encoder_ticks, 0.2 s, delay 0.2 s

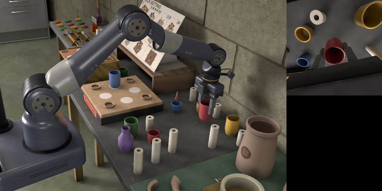R joints 14 59 50 0 71 -14, 647 -143 76, -1 0 -100, 0 -100 0, 48. Torso joints 431. Base. Camera -187 -949 760, 48 72 -49, 84 -54 3
2204,2720,2618,2048,2857,1892,48,431,0,0,2048

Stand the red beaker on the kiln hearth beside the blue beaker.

2156,2622,2698,2048,2875,1940,43,431,0,0,2048
